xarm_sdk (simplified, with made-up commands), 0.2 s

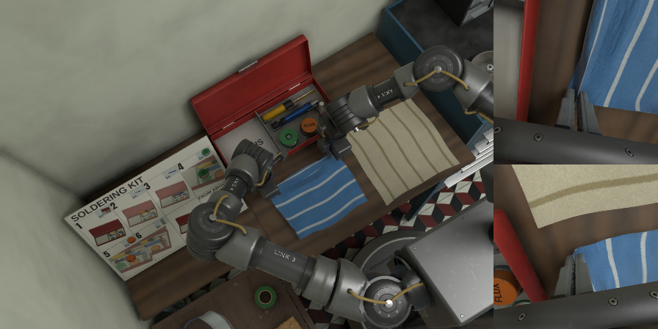R 491 96 18, -6 7 -100, -100 -2 5, 2. L 490 314 19, -5 -8 -100, -100 -1 5, 6. Base. Camera 76 415 1428, 35 -6 -94, -49 -86 -13
right.set_servo_cartesian([490.7, 96.4, 17.8, 176.9, 4.0, -89.2])
right.set_gripper_position(18)
left.set_servo_cartesian([489.8, 314.2, 18.9, 177.0, -4.3, -89.1])
left.set_gripper_position(50)
base.move(0.0, 0.0, 0.0)

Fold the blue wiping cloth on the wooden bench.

right.set_servo_cartesian([497.8, 96.6, 17.7, 176.9, 3.9, -89.2])
right.set_gripper_position(111)
left.set_servo_cartesian([495.9, 314.4, 18.7, 177.0, -4.3, -89.1])
left.set_gripper_position(111)
